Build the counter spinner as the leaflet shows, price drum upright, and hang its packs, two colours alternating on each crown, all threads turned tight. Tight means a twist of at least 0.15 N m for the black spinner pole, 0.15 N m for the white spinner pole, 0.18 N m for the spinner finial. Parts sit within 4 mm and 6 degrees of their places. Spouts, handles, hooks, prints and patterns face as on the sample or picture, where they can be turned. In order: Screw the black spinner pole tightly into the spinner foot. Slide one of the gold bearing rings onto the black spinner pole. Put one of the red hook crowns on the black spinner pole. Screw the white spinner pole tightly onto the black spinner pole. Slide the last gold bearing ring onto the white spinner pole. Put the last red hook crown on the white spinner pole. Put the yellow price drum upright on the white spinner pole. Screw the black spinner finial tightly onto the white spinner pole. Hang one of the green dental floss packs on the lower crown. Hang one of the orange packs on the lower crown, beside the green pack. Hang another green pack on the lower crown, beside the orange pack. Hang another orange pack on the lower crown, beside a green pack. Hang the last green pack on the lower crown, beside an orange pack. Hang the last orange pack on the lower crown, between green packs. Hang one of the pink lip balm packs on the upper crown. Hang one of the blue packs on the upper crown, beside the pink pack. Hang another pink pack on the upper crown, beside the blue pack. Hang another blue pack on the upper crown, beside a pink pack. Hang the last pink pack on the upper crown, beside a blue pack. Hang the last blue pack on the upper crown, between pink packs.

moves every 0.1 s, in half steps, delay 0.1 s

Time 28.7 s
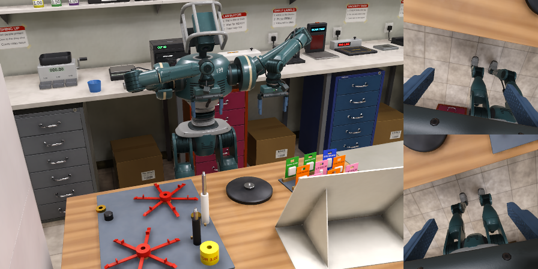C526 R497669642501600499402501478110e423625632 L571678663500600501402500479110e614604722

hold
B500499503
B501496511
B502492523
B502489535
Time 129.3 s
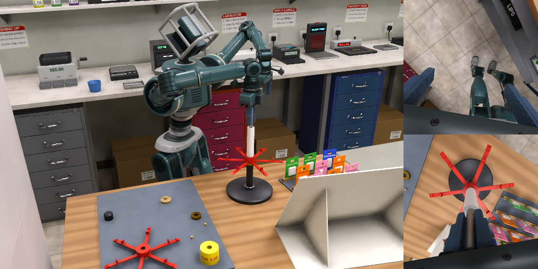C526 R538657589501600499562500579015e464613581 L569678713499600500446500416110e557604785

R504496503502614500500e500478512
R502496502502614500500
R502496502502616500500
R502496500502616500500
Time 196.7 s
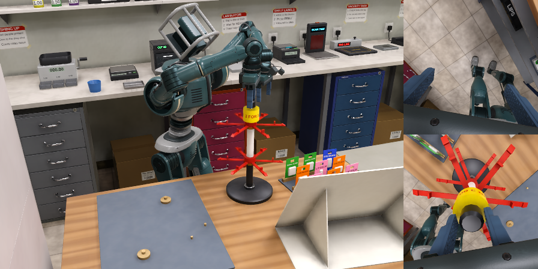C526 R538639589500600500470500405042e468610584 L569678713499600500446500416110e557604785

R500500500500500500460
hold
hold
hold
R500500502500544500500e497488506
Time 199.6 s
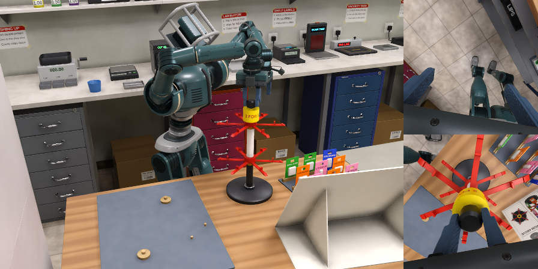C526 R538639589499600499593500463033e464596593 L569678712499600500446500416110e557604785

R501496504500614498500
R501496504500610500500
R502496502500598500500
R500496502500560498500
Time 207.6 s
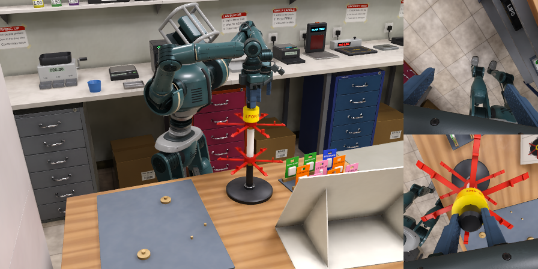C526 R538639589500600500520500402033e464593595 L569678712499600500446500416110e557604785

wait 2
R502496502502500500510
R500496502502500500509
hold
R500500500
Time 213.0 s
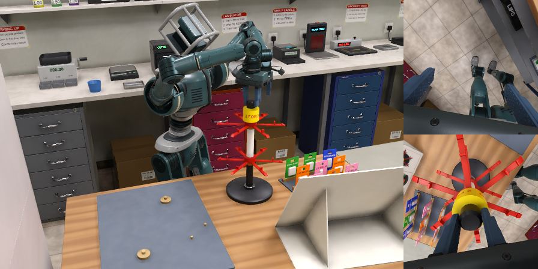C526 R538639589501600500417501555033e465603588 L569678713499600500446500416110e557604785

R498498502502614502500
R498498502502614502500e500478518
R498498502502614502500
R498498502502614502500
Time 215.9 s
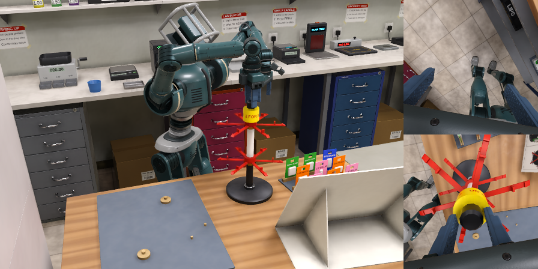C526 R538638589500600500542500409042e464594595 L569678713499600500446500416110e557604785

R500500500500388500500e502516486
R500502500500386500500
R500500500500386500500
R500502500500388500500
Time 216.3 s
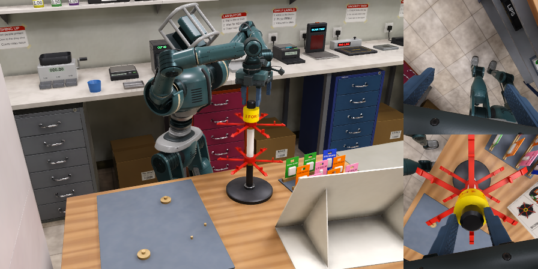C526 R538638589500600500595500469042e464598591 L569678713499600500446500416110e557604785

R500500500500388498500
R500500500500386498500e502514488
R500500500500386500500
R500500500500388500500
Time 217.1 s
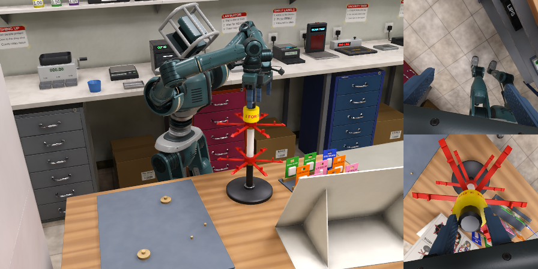C526 R538638589500600500522500597042e466606585 L569678713499600500446500416110e557604785

R500500500502386500500
R500500500500388500500e503506496
R500500500500388498500e500496500
R500500502500386498500
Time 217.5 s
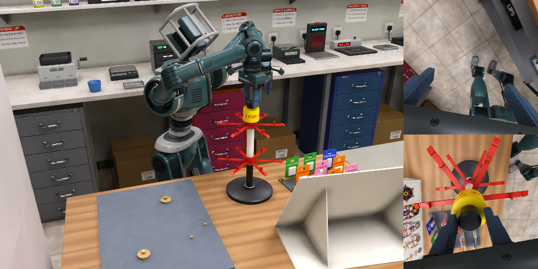C526 R538639589500600500443500582042e467608584 L569678713499600500446500416110e557604785

R500500500500388500500e500498502
R500502498500388500500e499494504
R500500500502388500500
R500500500502388500500e500498500
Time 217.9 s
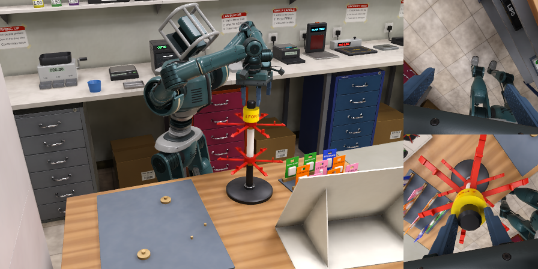C526 R538639589500600500401500512042e467608584 L569678713499600500446500416110e557605785

R500500500500386500500
R500498500500386500500e498498502
R500500500500388500500e498498502
R500500500500390498500
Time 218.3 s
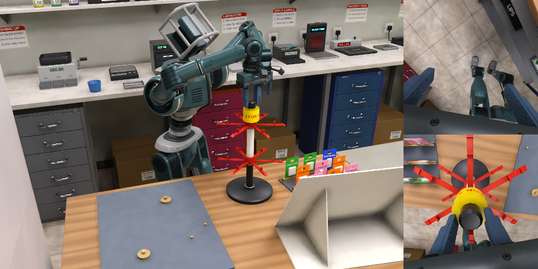C526 R538639589500600500425500434042e467608584 L569678713499600500446500416110e557604785

R500500500500414500500
R500500500500458500500
hold
R500500500
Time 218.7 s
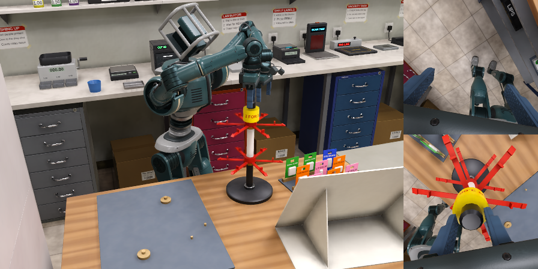C526 R538638589500600500474500403042e467610584 L569678713499600500446500416110e557604785

R500500500500502500460
R500500498500502500460
R500500500500500500462
hold
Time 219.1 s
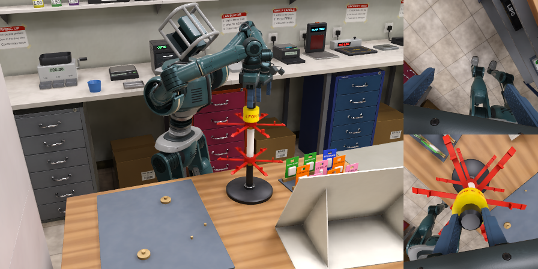C526 R538638589500600500474500403034e467610583 L569678713499600500446500416110e557604785

R500500502500524500500e497490506
R500500500500564502500
R500500502500594502500
R500500500500608502500
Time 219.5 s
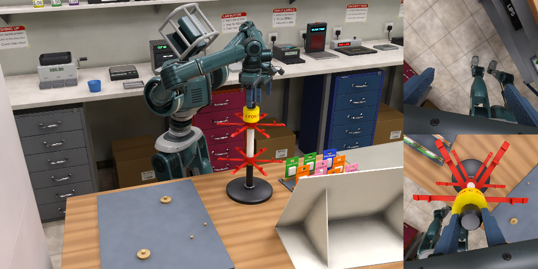C526 R538638589500600500454500411033e467608584 L569678713499600500446500416110e557604785

R500500500500612502500e495482509
R500500500500614502500
R498500502500614502500
R498500500500612502500e496480514
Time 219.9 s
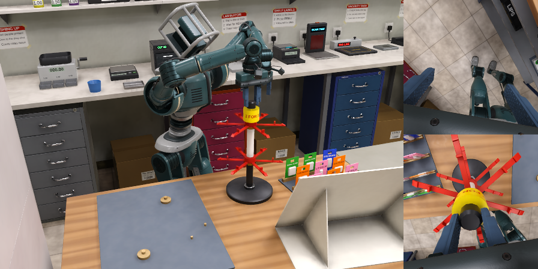C526 R538639589501600500407501463033e466605586 L569678713499600500446500416110e557604785

R498500500500612502500
R498500502502614502500
R498500502502614502500e500480516
R498498502502612502500
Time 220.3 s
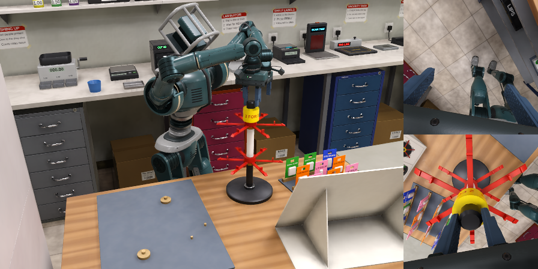C526 R538639589501600499415501553033e464602588 L569678713499600500446500416110e557604785

R498498502502612502500
R498498502502612502500
R498498502502612502500e500480518
R498498502502614502500e501488510
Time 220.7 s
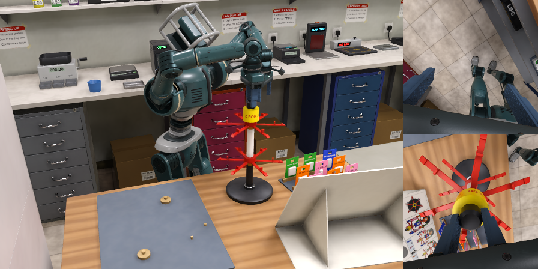C526 R538639589501600499482501598033e464598591 L569678713499600500446500416110e557604785

R497498504504614501500
R497498504504614501500e502500500
R497498504502612500500e502504498
R497498504502612500500e501504496
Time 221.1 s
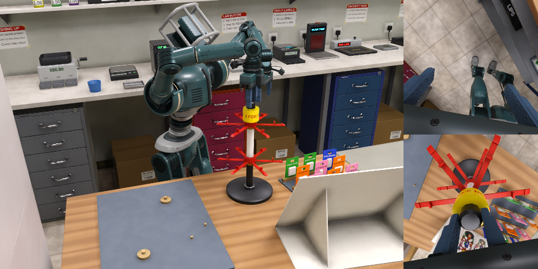C526 R538639589500600499561501579033e464595593 L569678712499600500446500416110e557604785

R497498504502614500500
R499498504502612500500e500500500
R499498504502612500500e501508494
R499498504502612498500
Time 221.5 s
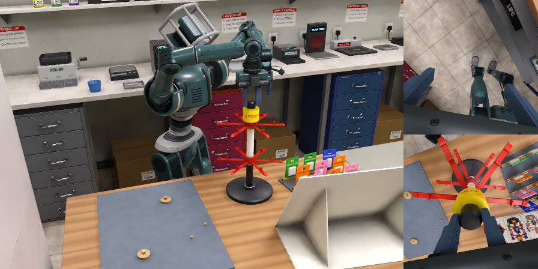C526 R538639589500600499600500508033e464595593 L569678713499600500446500416110e557604785

R499498504500614498500e498500500
R501498504500614500500
R501496504500610498500
R499496504500606498500
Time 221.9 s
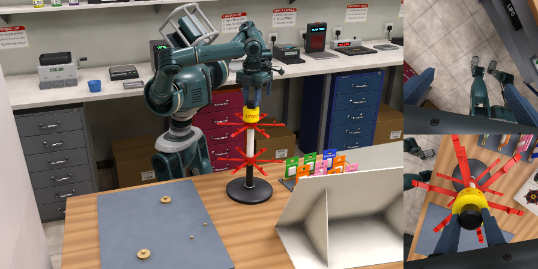C526 R538639589499600500572500431033e464595593 L569678712499600500446500416110e557604785

R502496502500584498500
R502496502500548500500
R500496500
hold
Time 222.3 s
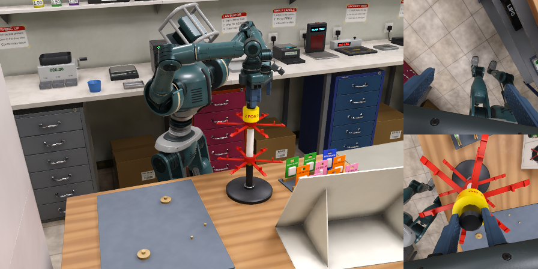C526 R538639589500600500526500404034e464593596 L569678713499600500446500416110e557604785

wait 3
R500494502
hold
hold
R498492502
L501500504500498500500
L507498509498496498500
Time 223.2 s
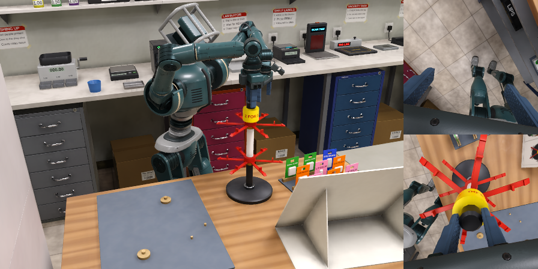C526 R538639589500600500526500403033e464593596 L569678712499600500446500416110e557604785

L514496514498492498500e490502513
L520494519498488498500e488502516
L525492524497486495500e485506522
L528494532497484495500e482510530
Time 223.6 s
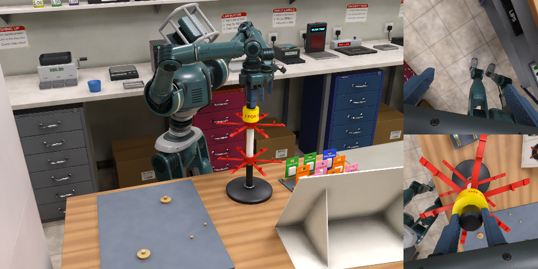C526 R538639589500600500525500403033e464593596 L573677715501600499452499412110e555605787

L531494537494480497500e479516534
L533496541494478497500e479520535
L532498545494476497500e479524537
L532500547492474497500e478530539
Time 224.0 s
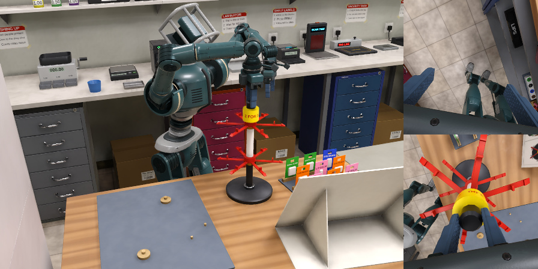C526 R538639589500600500525500403033e464593596 L580676723504600495466497406110e551609795

L532504547490474499500e478536539
L532510547492476501500e481542538
L528516546492476503500e483548536
L525520542490476503500e486550532
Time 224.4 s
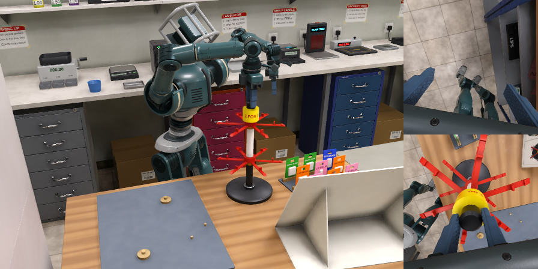C526 R538639589500600500525500403033e464593596 L587677733505599489484490402110e547617803

L521526535489478505500e493554525
L521534527491482507500e499558520
L517538521493484507500e506564515
L515540510493486507500e511560508
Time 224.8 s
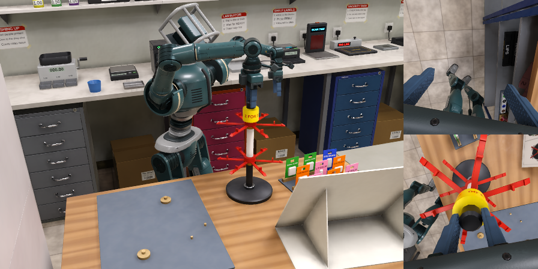C526 R538639589500600501525501403033e464593596 L591682739504598483499483401110e545629809

L512542500493490509500e516558502
L511542491495494509500e523556495
L510540483499496508500e530550488
L511538479501498506500e533544482
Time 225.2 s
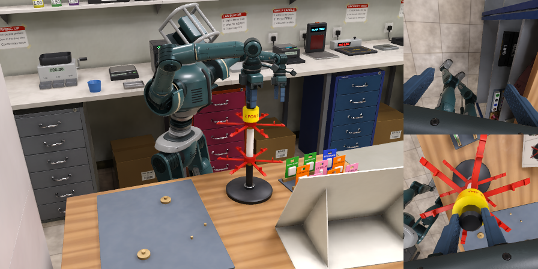C526 R538639589500600501525501403033e464593596 L595692739498597478508478403110e548641810

L510536473501502504500e533540478
Re500496502 L510532471503504505500e536530475
L510526469506504503500e538522471
L514522468508506501500e543514467
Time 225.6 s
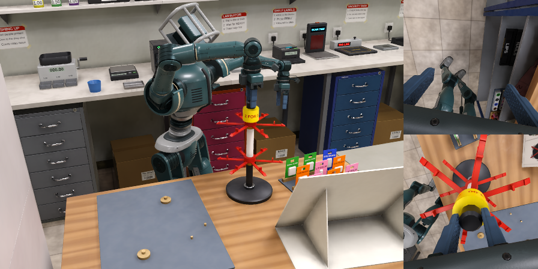C526 R538639589500600501525501403033e464593596 L597699734494598479508480402110e555650806

L514518470510506499500e539508465
L511512475510506497500e532504470
L511510477511506495500e530494472
L515506482511506495500e526494473
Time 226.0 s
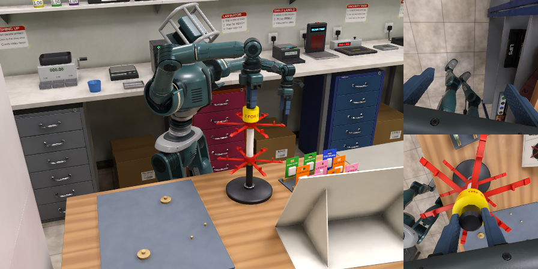C526 R538639589500600501525501403033e464593596 L600703727494599487504487401110e563652798

L514500486511504495500e524492475
L512500489511504495500e521488477
L511498491509504493500e517488480
L511498495509502495500e514490484
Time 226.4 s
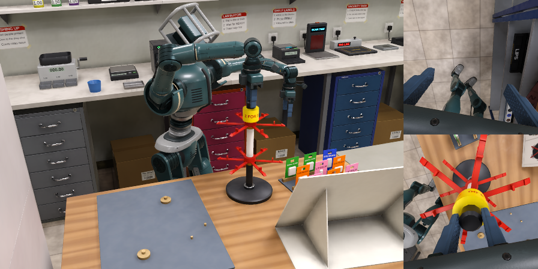C526 R538639589500600501525501403033e464593596 L603704724497600495500495400110e568650792

L508496497507502495500e512492487
L506496499505502497500e509494491
L502498500e505496495
Le502498498
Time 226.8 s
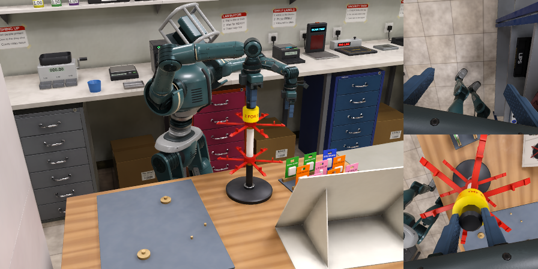C526 R538639589500600501525501403033e464593596 L605703723500600500498500400110e570648789

hold
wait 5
R500492502498504500513 L505488493500502498500
R500488502 L514474484500504498500
R496466499 L521464477500504500500
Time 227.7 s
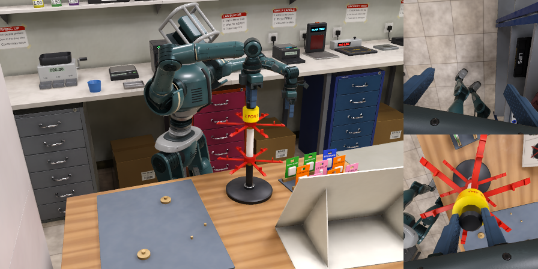C526 R538639589500600501524501403036e464593596 L605702722500600500498500400110e571648789

R491452493 L522462473500506502500
R465452477 L520466474500506500500
R437470459 L517474482
R422514453e428522462 L508486489
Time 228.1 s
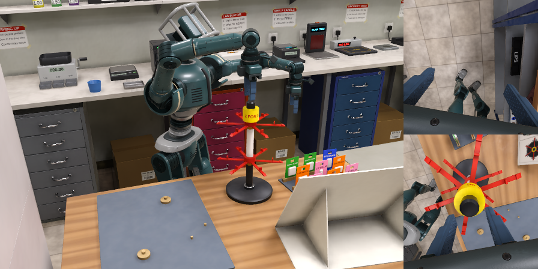C526 R535630588500600500523500403046e462591597 L610695717500600500494500400110e575646783

R423554455e424542449
R431574460502502502500e425558445
R432578463e428566448
R432582465e430574452
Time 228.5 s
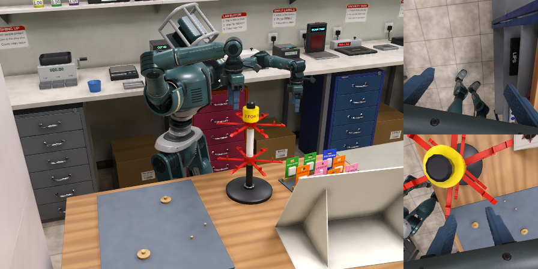C526 R519638578500600500522500403046e446599587 L611693716500600500493500400110e575646781

R432584465e433578461
R436584467e436582467 Le500492500
R437584471500502500500e435584475
R439584472e440586482
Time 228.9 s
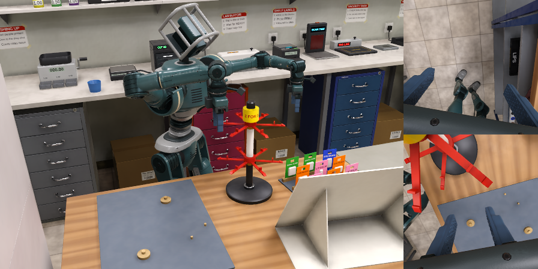C526 R505656570500600500522500402046e431616579 L611693716500600500494500400110e575645781

R441580472e445582490
R451566477
R464546485
R481524491
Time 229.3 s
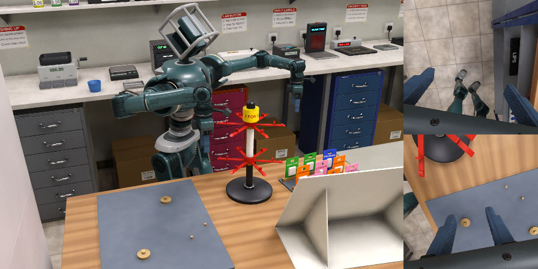C526 R493672564501600500521500402046e419632576 L611693716500600500494500400110e575645781

R494508497
hold
hold
hold
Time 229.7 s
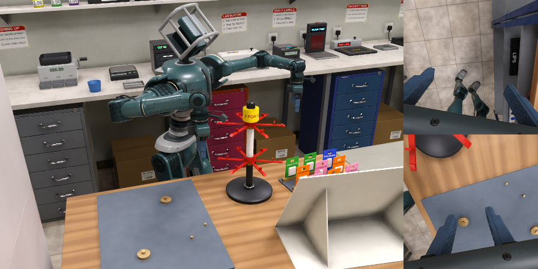C526 R490675563500600500521500402046e417635576 L611693716500600500494500400110e575645781

hold
R500502500
L502500498
hold
hold
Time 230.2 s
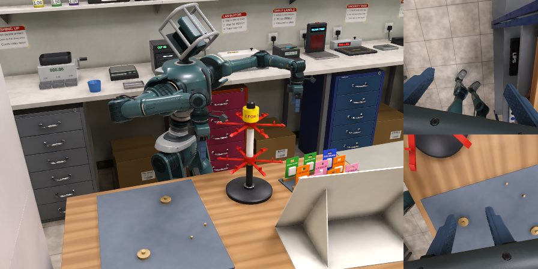C526 R490675563500600500521500402046e417635576 L611693715500600500494500400110e575645781

hold
B500501498
B501504493
B501508486
B502513478
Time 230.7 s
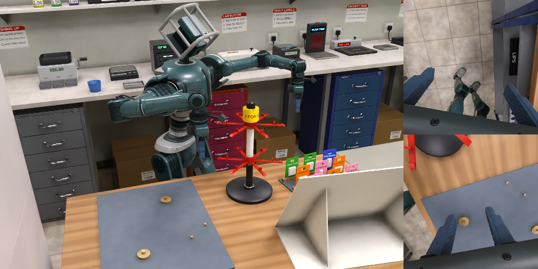C526 R489676564500600500520500402046e417635577 L612693714500600500492500400110e577645781

B503517470
B504520463
B504524457
B505527452
